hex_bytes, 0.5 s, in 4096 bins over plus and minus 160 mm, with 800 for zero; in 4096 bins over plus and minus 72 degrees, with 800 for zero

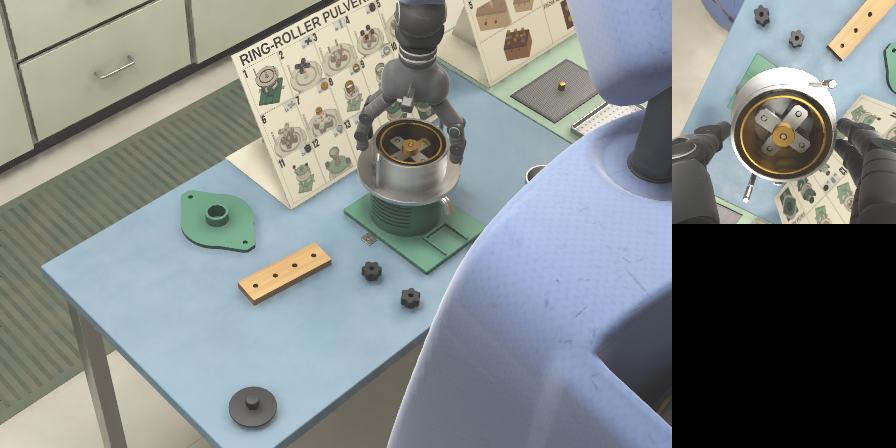R 143 1187 1361, 0 100 -2, -96 0 29, 138, tips 0 -81 177, 15 79 178, -15 80 178. Base. Camera 1360, 1 71 70, 100 -1 0

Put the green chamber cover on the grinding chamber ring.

8068026BD7F87ED800184800800800800800800800800800800800800
